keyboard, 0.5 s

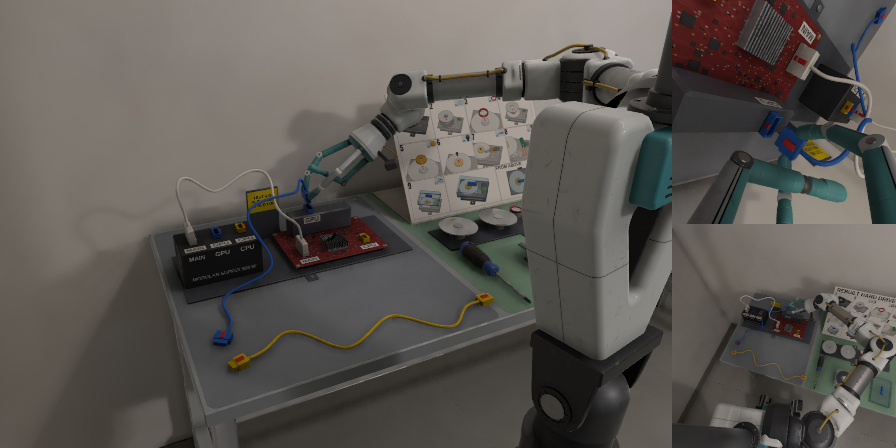R -49 499 1093, -72 63 -30, -57 -78 -26, 51, tips 0 53 154, 17 12 201, -19 12 201. Base. Camera 607, 0 47 89, 100 -1 0

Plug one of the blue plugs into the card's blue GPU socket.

> d1 f14 k1 l1 x15
